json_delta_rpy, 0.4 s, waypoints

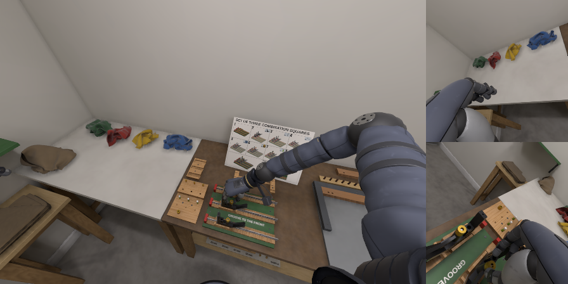R 432 -177 87, 2 6 -100, 19 98 7, 11, tips 15 29 125, 15 65 126, 6 44 74, -10 40 66, -21 39 60. L 372 371 479, 0 0 -100, -100 0 0, 96, tips 15 12 123, 21 -106 124, 4 -106 125, -13 -107 122, -28 -104 102. Base. Camera 131 -20 746, 71 -18 -68, -24 -97 0

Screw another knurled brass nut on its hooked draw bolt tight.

{"right": {"position": {"x": 0.7, "y": -0.6, "z": -3.9}, "rotation": {"roll": 0.1, "pitch": 0.9, "yaw": 50.0}, "thumb": {"thumb_x": 0.4, "thumb_y": 0.2, "thumb_z": 0.0}, "index": {"index_x": 0.0, "index_y": 0.2, "index_z": 0.0}, "middle": {"middle_x": -0.1, "middle_y": 0.0, "middle_z": 0.1}, "ring": {"ring_x": 0.0, "ring_y": 0.1, "ring_z": 0.0}, "little": {"little_x": 0.2, "little_y": -0.1, "little_z": 0.0}}, "left": {"position": {"x": -0.2, "y": -0.1, "z": 0.1}}}
